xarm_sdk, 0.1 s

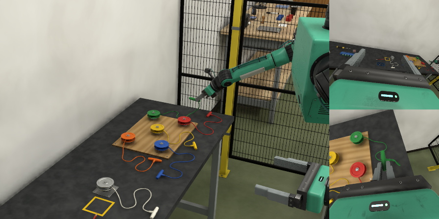R 525 -660 120, 67 -22 -71, -31 -95 0, 13. L 283 620 503, 91 -40 -7, -40 -91 7, 110. Base. Camera 406 1415 1020, 13 -90 -42, -99 -15 2
right.set_servo_cartesian([524.8, -660.3, 119.8, 179.8, -44.6, -17.7])
right.set_gripper_position(98)
left.set_servo_cartesian([282.5, 620.1, 503.3, 134.6, -84.2, 21.7])
left.set_gripper_position(850)
base.move(0.0, 0.0, 0.0)

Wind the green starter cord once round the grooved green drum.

right.set_servo_cartesian([509.2, -655.2, 170.7, 179.4, -45.0, -25.0])
right.set_gripper_position(0)
left.set_servo_cartesian([282.5, 620.2, 503.2, 134.3, -84.2, 21.9])
base.move(0.0, 0.2, 0.0)
